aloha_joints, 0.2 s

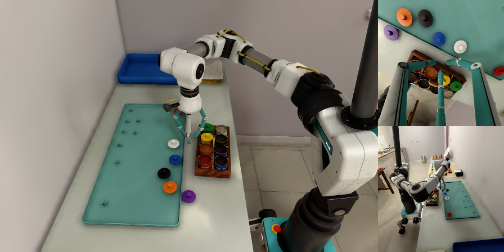R joints 111 52 -83 111 -82 101 -27, 497 -175 101, -1 -2 -100, -5 -100 2, 31, tips 0 -22 199, 19 11 200, -19 11 199. Torso joints 169. Base. Camera 482 488 753, 2 -74 -67, -100 -3 0
[1.941, 0.906, -1.449, 1.945, -1.429, 1.770, -0.465, 0.18, 0.000, -0.022, 0.199, 0.019, 0.011, 0.200, -0.019, 0.011, 0.199, 0.169, 0.000, 0.000, 0.000]

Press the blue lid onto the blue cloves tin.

[1.906, 0.819, -1.449, 1.836, -1.475, 1.737, -0.778, 0.17, 0.000, -0.021, 0.199, 0.019, 0.011, 0.199, -0.018, 0.011, 0.199, 0.169, 0.000, 0.000, 0.000]
